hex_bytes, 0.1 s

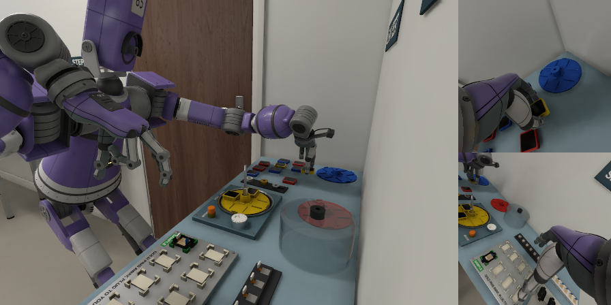R -165 159 372, 0 100 1, 99 0 -15, 96, tips 15 -12 123, 24 105 124, 6 106 125, -10 40 67. L 283 339 827, 1 100 -1, -41 0 -91, 33, tips 15 -22 124, 24 -70 125, 6 -70 125, -10 -40 62. Base. Camera 1193, -1 31 95, 100 2 0

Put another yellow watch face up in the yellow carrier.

8008008008008008000008008008008008008008008008008008008007BD8EE7057E87FC979CDC8008008008008008008008008008008007EC800800800
